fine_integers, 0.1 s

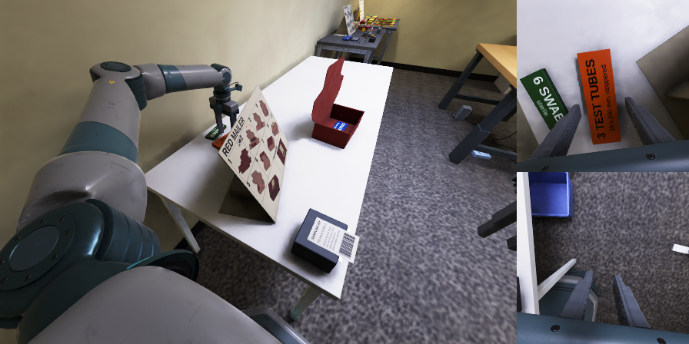R 558 -252 168, 0 0 -100, -1 -100 0, 36. L 638 601 39, 0 0 -100, -5 -100 0, 78. Base. Head 36 45. Camera 120 49 538, 57 41 -71, 59 -81 0
55771,-25229,16818,31403,-194,41,3571,63759,60126,3940,-31387,778,-10,7840,0,0,0,6272,7868

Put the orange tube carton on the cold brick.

55794,-25201,16814,31414,-194,40,3572,63781,60150,1768,-31378,788,-37,7840,-1,7,2,6271,7868
